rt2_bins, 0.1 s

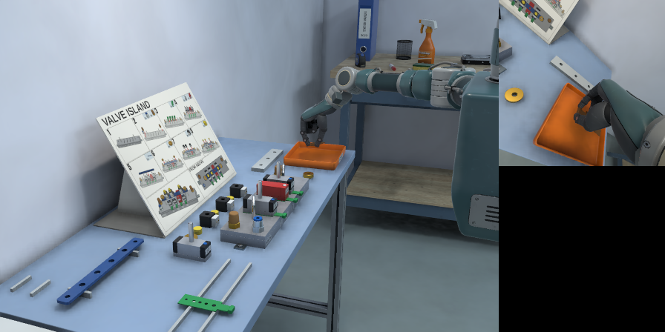R 577 -611 68, 2 -4 -100, 100 9 2, 3, tips 16 34 124, 16 61 126, 7 44 66, -10 42 59, -22 41 53. Base. Camera 51 859 556, 42 -84 -34, -89 -45 -1

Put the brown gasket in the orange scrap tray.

0 128 128 120 128 128 128 255 128 128 128 128 128 128 128 128 128 128 128 128 128 128 128 128 128 128
